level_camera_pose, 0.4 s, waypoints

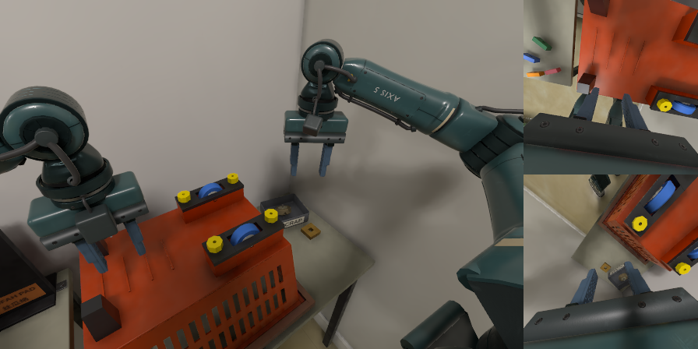R 99 271 412, 0 100 0, -100 0 4, 50. L -213 297 219, 0 100 0, 82 0 57, 42. Base. Camera 664, 0 57 82, 100 0 0
R525568353500600500400500504050 L447574305500600500582500557042 B500500500

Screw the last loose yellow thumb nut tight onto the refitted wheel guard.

done
